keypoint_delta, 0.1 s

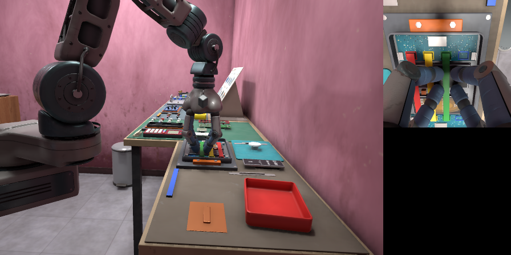R 34 204 706, 0 100 0, -67 0 74, 21, tips 0 -20 157, 20 0 157, 0 20 157, -20 0 157. Base. Camera 240, 1 21 98, 100 -3 0

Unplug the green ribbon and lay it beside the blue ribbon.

R500505500496500504504500496t500505500i496500500m500496500r504500500 B500500500
